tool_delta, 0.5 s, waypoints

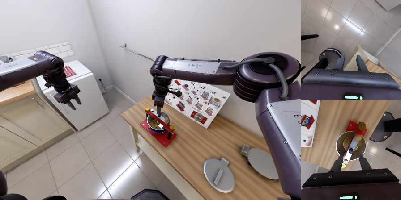R 56 487 415, -1 100 0, -25 0 -97, 50. L -449 484 436, 0 100 0, 29 0 96, 36. Base. Head 4 45. Camera 734, 0 71 71, 100 0 0

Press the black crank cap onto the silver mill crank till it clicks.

R501500465500500500500 L500500500 B500500500
